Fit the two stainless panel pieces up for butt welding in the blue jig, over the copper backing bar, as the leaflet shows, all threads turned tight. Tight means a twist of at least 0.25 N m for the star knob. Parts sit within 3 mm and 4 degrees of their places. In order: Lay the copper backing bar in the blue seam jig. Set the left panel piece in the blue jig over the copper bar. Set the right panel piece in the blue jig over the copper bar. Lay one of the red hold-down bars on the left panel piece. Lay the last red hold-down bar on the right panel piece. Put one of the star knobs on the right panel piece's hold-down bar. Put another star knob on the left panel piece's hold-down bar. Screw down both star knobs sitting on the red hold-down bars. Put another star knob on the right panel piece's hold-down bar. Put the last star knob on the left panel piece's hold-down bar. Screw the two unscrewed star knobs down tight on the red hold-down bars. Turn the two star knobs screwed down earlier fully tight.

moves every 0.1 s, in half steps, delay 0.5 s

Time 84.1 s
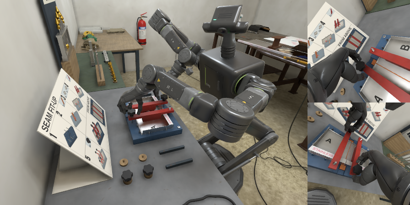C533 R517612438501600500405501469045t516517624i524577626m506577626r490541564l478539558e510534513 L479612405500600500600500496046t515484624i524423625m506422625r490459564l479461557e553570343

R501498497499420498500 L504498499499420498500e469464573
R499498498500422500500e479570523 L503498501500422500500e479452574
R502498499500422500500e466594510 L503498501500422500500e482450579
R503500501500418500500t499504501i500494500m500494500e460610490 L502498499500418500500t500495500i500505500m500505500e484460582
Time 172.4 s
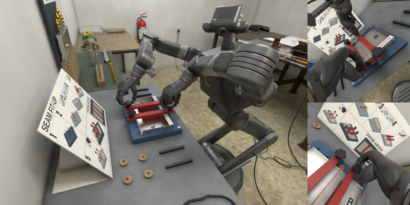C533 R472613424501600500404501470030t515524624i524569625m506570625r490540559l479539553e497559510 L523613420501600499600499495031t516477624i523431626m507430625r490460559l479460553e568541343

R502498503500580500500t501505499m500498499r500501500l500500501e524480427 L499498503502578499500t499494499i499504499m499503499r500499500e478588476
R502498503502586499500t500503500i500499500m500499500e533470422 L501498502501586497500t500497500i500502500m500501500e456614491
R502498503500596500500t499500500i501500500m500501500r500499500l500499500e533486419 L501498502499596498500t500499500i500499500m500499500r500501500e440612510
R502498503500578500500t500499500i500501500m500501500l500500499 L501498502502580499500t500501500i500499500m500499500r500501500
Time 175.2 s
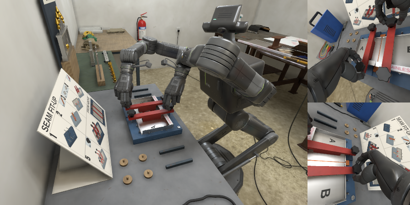C533 R472613425500600500495500400036t515521624i524572625m507573625r490540566l479539560e495575521 L523613420500600500539500592037t515479624i523427626m507428626r490460566l479461559e548536374

Rt502517496i499490498m500492498r500500497l501501497 Lt500490498i499506498m500506498r500500497l501499497
R503494498r500500497 L505498497t500490498m500506498r500500497l501499497
R505494497t501518495i498488498m500491497l500500498
Ri498489498r499500497l500500498 Li499505499r500500497l500500498
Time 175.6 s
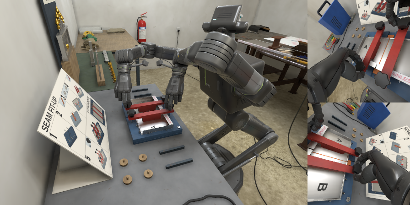C533 R472613425500600500502500400032t515524624i524571625m506570624r490540565l479539559e495576521 L523613420500600500533500595032t515476624i524430626m506429626r490460565l478461559e548536375

Lt500488497r500500497l500500498
Rt501516496i499491498m500493498r500501497l500501498 Lt500487497i499506499m500507498l500500498
Rt501514497m500494498r500501498l500501498 Lt500486497i499507499r500499498l500499498
Ri499492498 Lt500485497i499509499m499509498
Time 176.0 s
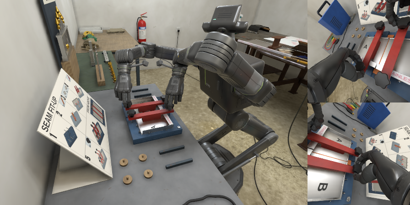C533 R472613425500600500501500400030t515525624i524570625m506570625r491540561l479540555e495576521 L523613420500600500533500594031t516476624i524431625m506430625r490460561l479460555e549536374

Rt501513497r500501499l500501499
Rt500513497i499493498m500495498l500501499 Lt500487497i499508498m500508498r499499499l500499499
Rt500512498m500495499r500501499 Lt500489497i499506498m500506498
Ri499494499r499501499 Lt499491498i499504498m500505498r499499499
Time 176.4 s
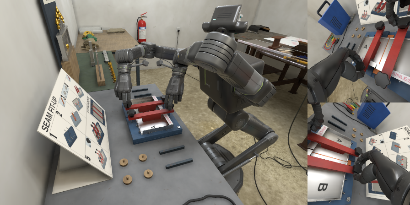C533 R472613425500600500501500400030t515525624i524570625m506570625r490540558l479540553e495575521 L523613420500600500533500594030t516476624i524430625m507430625r490460558l479460552e549536374

Rr499501499 Lt499493499i499504499m500504499r500498499
Rt500511497m500496498 Lt499492498
Rt500510498i499495499r500501500 Lt499489498i499506499m500506498
Rt500508498m501497499
R503496498500526500500 L503498498500526500500
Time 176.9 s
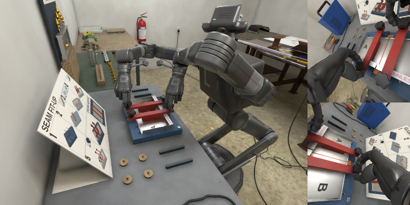C533 R472613425500600500501500400031t515524624i524570625m506569625r490542556l478542551e495575521 L523613420500600500533500594031t516476624i524431625m506430625r490458556l478458551e549536374

R504496499500560500500t500509498 L503496498500560500500t499490498
R504496499501580502500t501511498i500494499m500495499 L506496498500582500500
R502496499500586500500t504509498 L506498498500586500500e530510433
R502496499500590500500t506510498i499494499m499493498e502470484 L503498498500590500500
R503496501500596500500t506509499i499495499m499494498 L504498499500594500500t498491498i500505499m500505499
R502496499500602500500t504508499m499495498 L504498499500600500500
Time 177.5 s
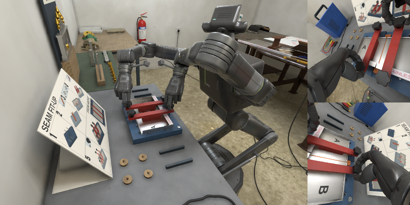C533 R472613425500600500481500402031t512524624i524570625m507570625r490543556l478542551e496573523 L523613420500600500551500586031t516476624i523431625m506430625r490457556l478458551e550536370

R502496499500606500500 L503498498501606502500e564556396
R503498498500606500500 L503498498501606502500t498492498
R503496501500602500500t502504499i499498499m500498499e504478407 L503498498501602502500e566548426
R503496501502592499500t501500500i500501500m501500500 L502498499502592499500
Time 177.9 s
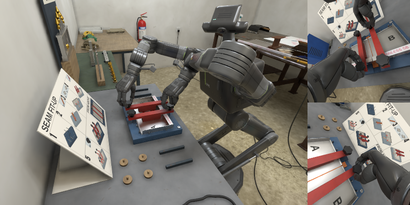C533 R472613425500600500426500433031t513524624i524570626m506570625r490543556l478542551e496566520 L524613420501600500592499538031t516476624i524431625m506430625r490457556l478458551e557540355

R503496501502586499500t502499500i500502500m500501500 L503496501502586499500
R503500501502582499500t502499500i500502500m500502500e514490422 L503498501503582501500
R504500502502582499500t501498500i500502500m500502500e524470423 L503498501501582502500e496566479
R504498502502584499500t501497500i500503500m500503500e534458421 L501498502500584500500t498494499i499504499m500504499e471594488
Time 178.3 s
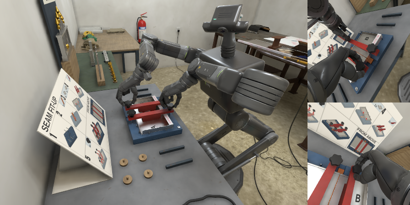C533 R472613424500600499400500500031t511524624i524569625m506570625r490543556l478542551e496561504 L524613420500600499594499465031t516476624i524430625m506430626r490457556l478458551e570550337

R503498501500592500500t501494500i500506500m500506500r500498503l501498502e540466414 L503498501502594499500t499498500i500501500m500501500e453602504
R500496500498594501500t501495500m500504500r500497504l500499503e526504426 L503498501502596499500t499500500i500499500m500499500
R501496502500562500500t501497500i499503500r500498506l501498506 L504498502502564499500t500501500m500499500
Rt501499500l500499504 Lt500503500i500499500m501499500
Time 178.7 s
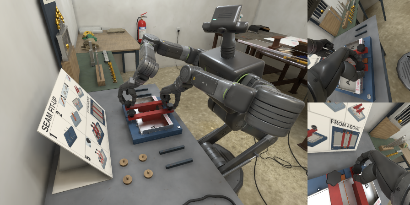C533 R472613424500600500418500558036t513521624i524572625m506572625r490543556l478542551e500557488 L524613420500600499557499418031t516476624i524430625m506430626r490457556l478458551e573561331

Rl500500502 L502498503500504500500t500503500i500498500m500498500
Rr500500502l500500502 Lt499507500i500494500m500494499r500501502l500501501
Rr500500502 L501498502t499505500r500502504l500501503
Rr500500502 Lt499504500m500497499r500503505l500502506
